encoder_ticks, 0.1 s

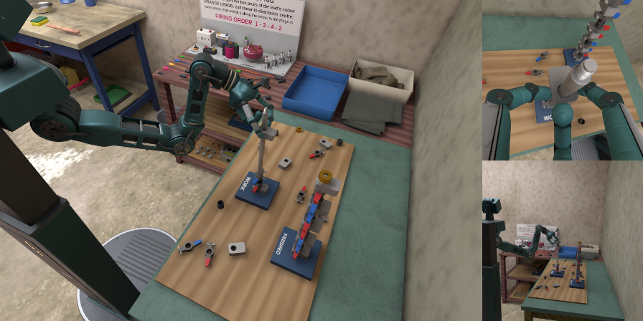R joints 50 57 109 -18 -103 137, 338 -491 312, -27 -62 -73, -82 55 -17, 32, tips 0 -25 145, 23 13 157, 19 -11 99. Torso joints 546. Base. Camera -255 -682 842, 63 27 -73, 40 -91 2
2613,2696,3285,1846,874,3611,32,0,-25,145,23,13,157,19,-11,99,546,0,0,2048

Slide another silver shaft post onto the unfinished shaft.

2615,2598,3313,1857,941,3630,17,0,-17,141,12,7,153,19,-10,99,546,0,0,2048
